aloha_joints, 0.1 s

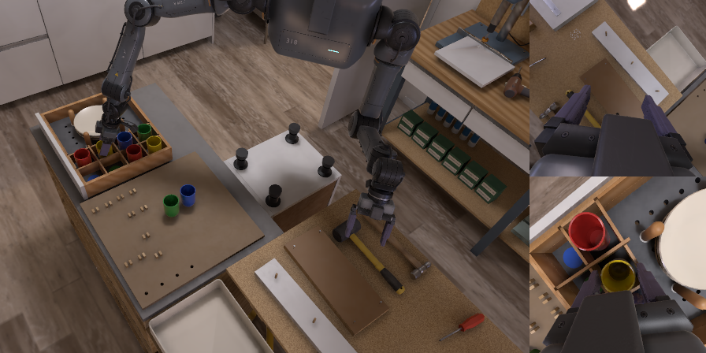R joints 23 76 -83 68 -19 -11 148, 266 -710 93, 15 -31 -94, -90 -44 1, 67. L joints 10 -3 8 110 -3 -90 -6, 559 281 355, 50 0 -87, 0 -100 0, 94. Torso joints 629. Camera 1307 22 1443, -63 -5 -78, -22 97 11
[0.176, -0.055, 0.137, 1.925, -0.044, -1.574, -0.101, 1.00, 0.400, 1.319, -1.452, 1.182, -0.338, -0.193, 2.577, 0.71, 0.629]

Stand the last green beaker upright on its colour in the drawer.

[0.176, -0.055, 0.136, 1.925, -0.044, -1.574, -0.101, 1.00, 0.414, 1.381, -1.437, 1.280, -0.366, -0.224, 2.573, 0.76, 0.629]
